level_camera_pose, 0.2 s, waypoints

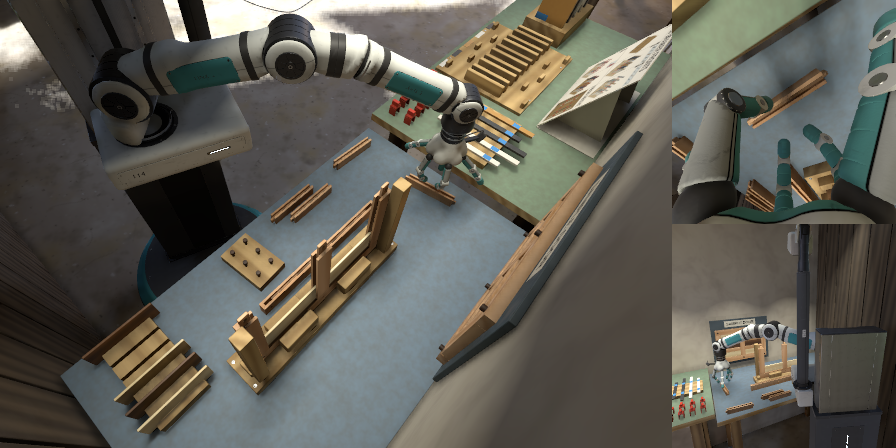R 321 845 699, 0 100 -1, -56 0 -83, 52, tips 0 -34 146, 113 -36 129, 20 27 147, -20 28 146, -112 -37 129. Base. Camera 934, 4 85 53, 100 -5 0
R580711425500600499444500417052t500500500i500500500m500500500r500500500l500500500 B500500500

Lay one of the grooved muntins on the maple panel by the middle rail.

R580712425500600500444500417051t500501500m499499500r501499500
